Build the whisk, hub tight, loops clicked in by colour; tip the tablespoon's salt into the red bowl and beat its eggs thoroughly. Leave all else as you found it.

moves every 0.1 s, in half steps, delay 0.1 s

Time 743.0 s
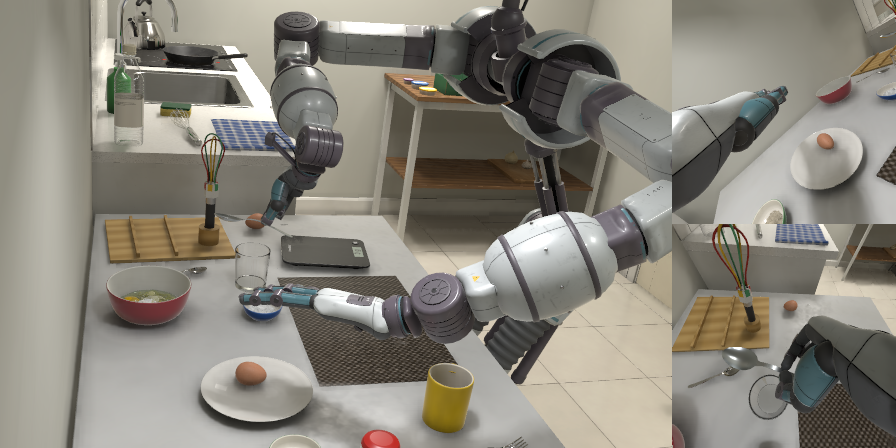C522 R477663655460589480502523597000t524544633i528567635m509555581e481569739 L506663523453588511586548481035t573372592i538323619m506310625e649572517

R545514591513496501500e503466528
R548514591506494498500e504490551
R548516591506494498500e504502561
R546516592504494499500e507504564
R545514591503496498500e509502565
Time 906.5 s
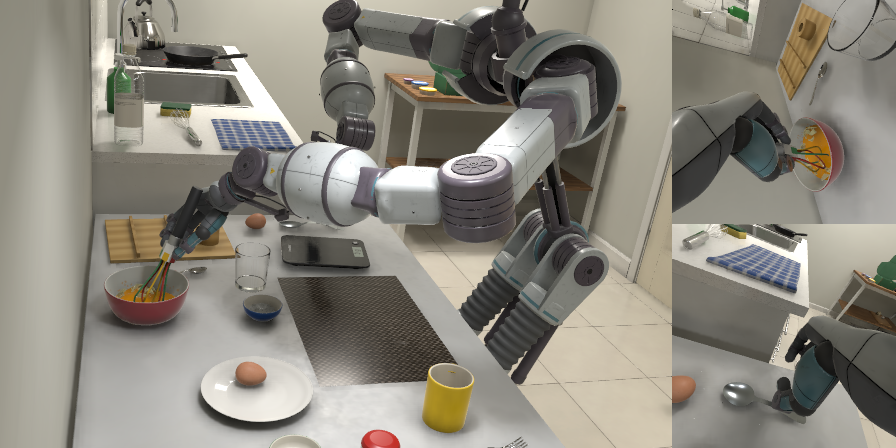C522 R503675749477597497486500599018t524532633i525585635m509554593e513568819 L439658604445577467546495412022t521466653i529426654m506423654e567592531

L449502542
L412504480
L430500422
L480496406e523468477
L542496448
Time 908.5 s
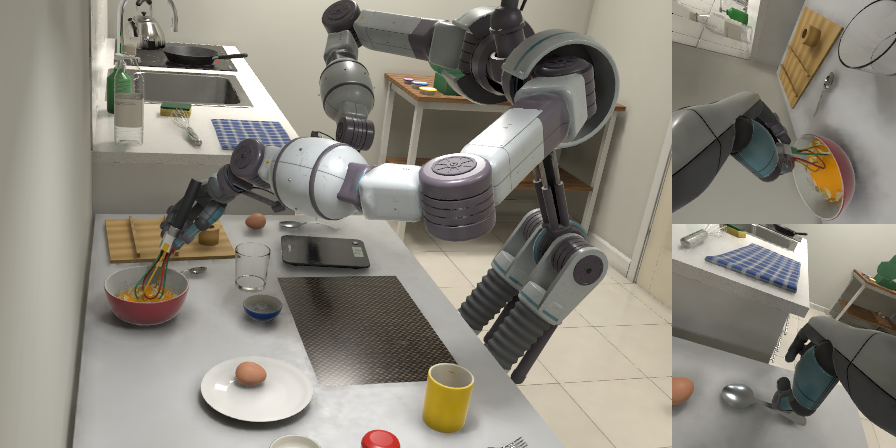C522 R502675749478597497486500599017t524532633i525585635m509554593e513568819 L432658614445577466547494412022t521466653i529426654m506423654e559594537

hold
hold
hold
hold
hold
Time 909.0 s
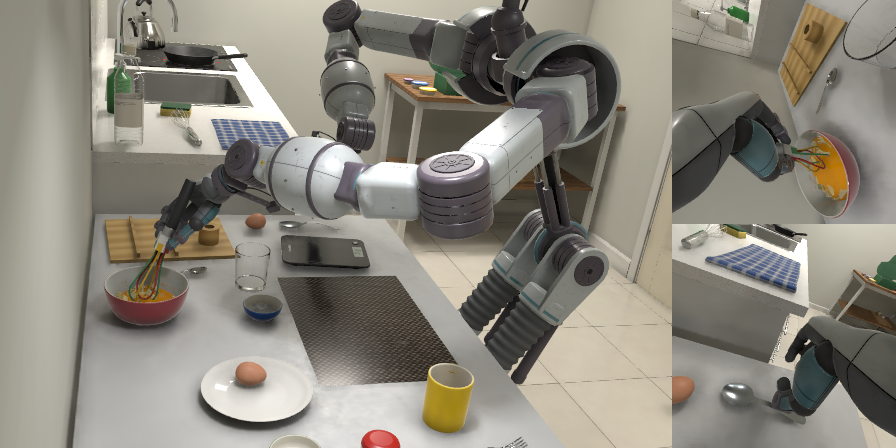C522 R503675749477597497486500599017t524532633i525585635m509554593e513568819 L431658613445577467546495412022t521466653i529426654m506423654e558593537

hold
L500500500
hold
hold
hold
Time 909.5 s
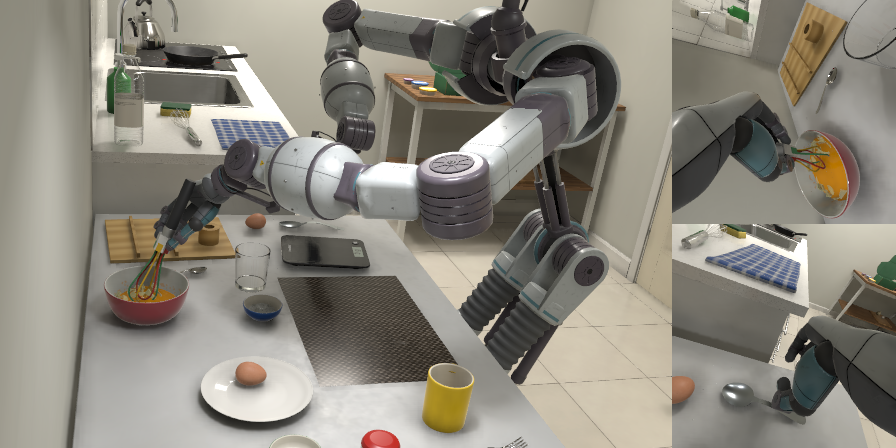C522 R503675749477597497486500599017t524532633i525585635m509554593e513568819 L431658613445577467546495412022t521466653i529426654m506423654e558593537

hold
hold
Lt503469489m501516492
hold
hold
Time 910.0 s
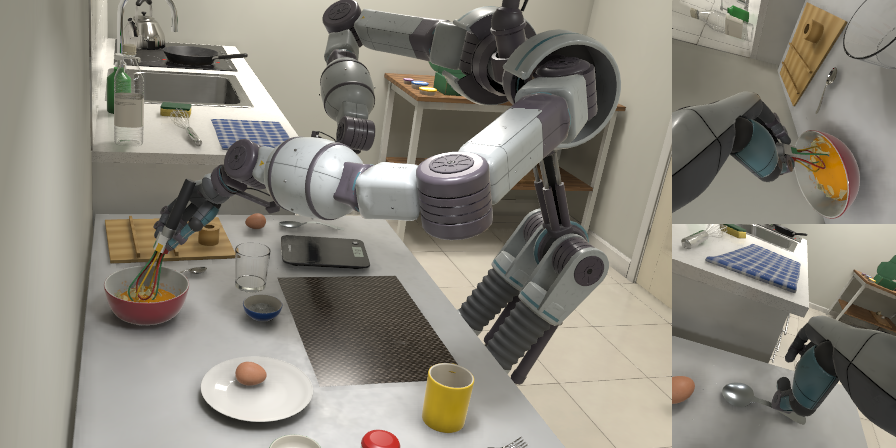C522 R503675749477597497486500599017t524532633i525585635m509554593e513568819 L431658613445577467546495412022t521466653i529426654m506423654e558593537

hold
hold
hold
hold
hold
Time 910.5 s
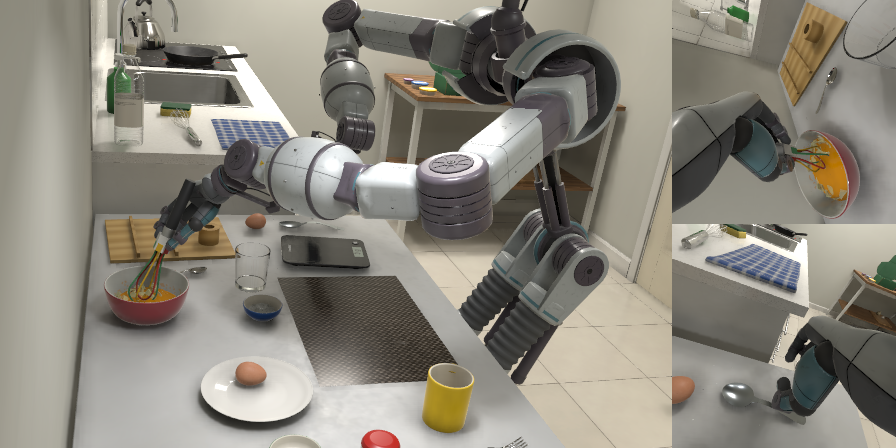C522 R503675749477597497486500599017t524532633i525585635m509554593e513568819 L431658613445577467546495412022t521466653i529426654m506423654e558593537

hold
hold
hold
hold
hold
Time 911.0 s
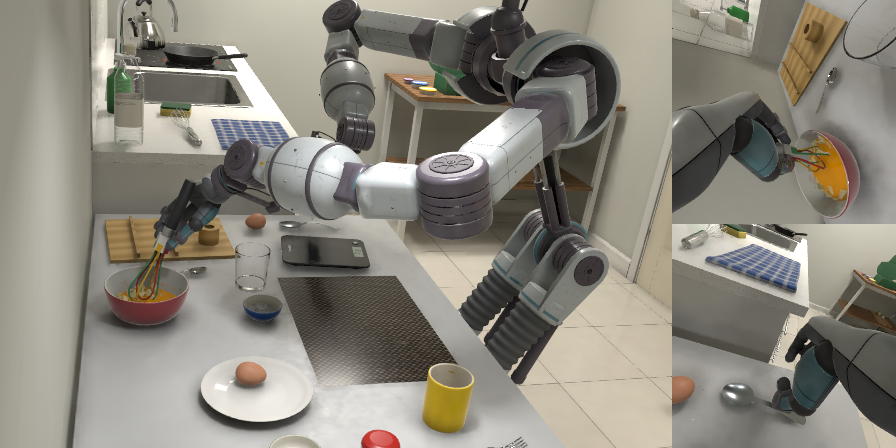C522 R503675749477597497486500599017t524532633i525585635m509554593e513568819 L431658613445577467546495412022t521466653i529426654m506423654e558593537

hold
hold
hold
hold
Lt504469489
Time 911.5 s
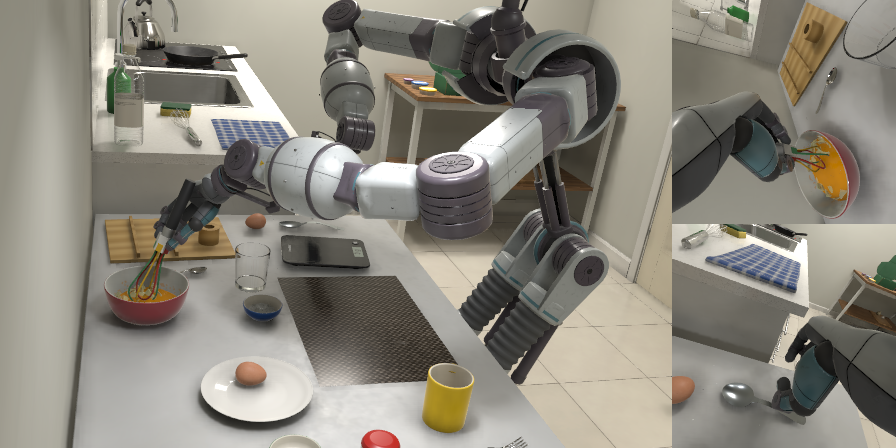C522 R503675749477597497486500599017t524532633i525585635m509554593e513568819 L431658613445577467546495412022t521466653i529426654m506423654e558593537

hold
hold
L500500458
L507502424
L549502435
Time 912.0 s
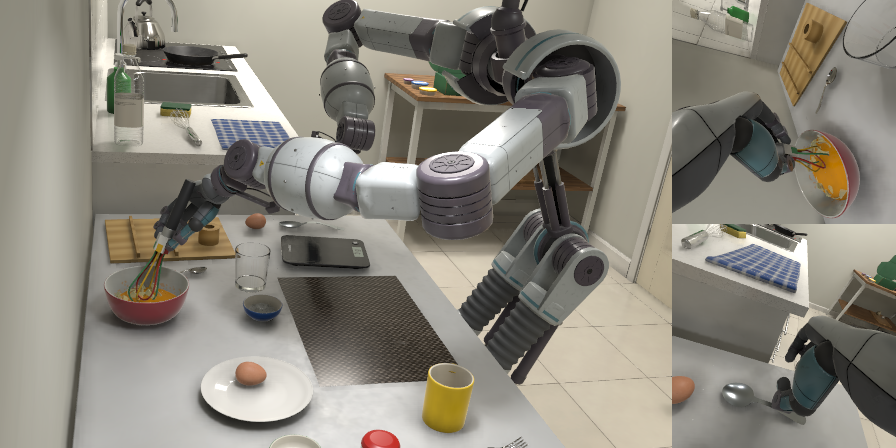C522 R503675749477597497486500599017t524532633i525585635m509554593e513568819 L431658610445577467546495412022t521466653i529426654m506423654e559593537

L587500487
L564498555e517512493
L507498599
L434502577
L396504513
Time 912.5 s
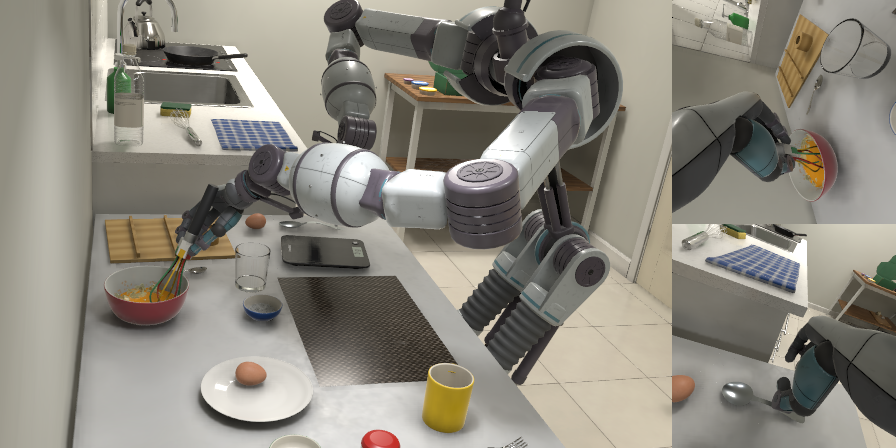C522 R503674749477597497486500599018t524532633i525585635m509554593e513568819 L442658612445576467546495411022t522466653i529426654m506423654e565594533

L426500435
L494496396e538468468
L568496420e576478445
L603498486e576500455
L571504565e521522492
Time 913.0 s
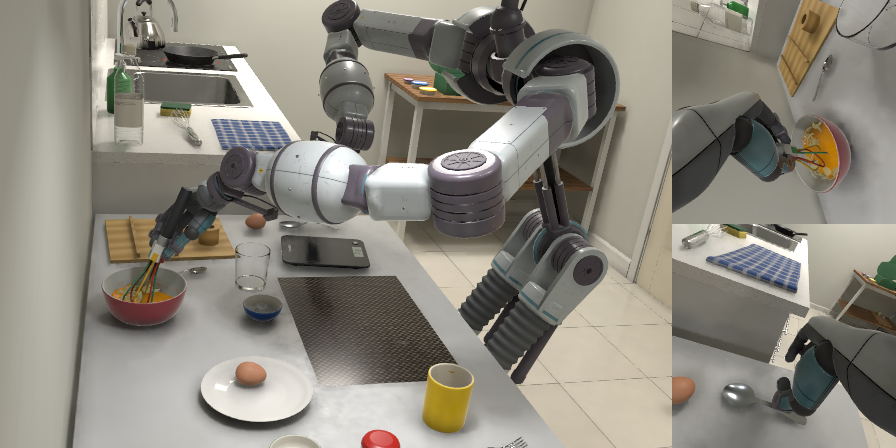C522 R502675749477597497486500599017t524532633i525585635m509554593e513568819 L434658601445577467547495412022t522466653i529426654m506423654e565590533

L503498604e459526532
L433502578
L398502512t502469490i500516494m501516493
L431498434
L495496393
